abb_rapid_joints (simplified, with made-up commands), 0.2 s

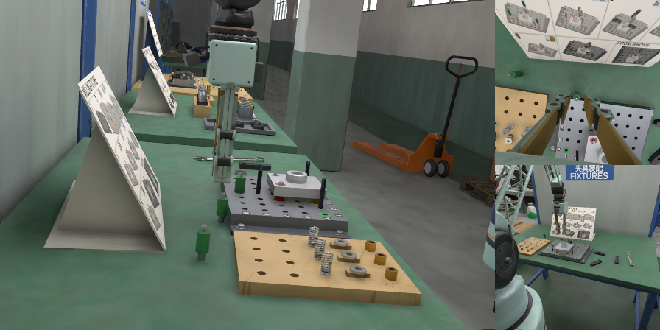R joints -15 48 89 -1 43 15, 862 220 99, -1 -1 -100, 1 -100 1, 36. Torso joints 161. Camera 944 1317 351, -12 -97 -22, -99 10 10
MoveAbsJ [-15.0,48.3,89.4,-0.7,43.2,15.1], v10, fine, tool0;
g_MoveTo 36.1;
Set_torso [160.6];

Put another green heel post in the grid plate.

MoveAbsJ [-14.8,48.7,90.2,0.2,41.1,14.6], v60, fine, tool0;
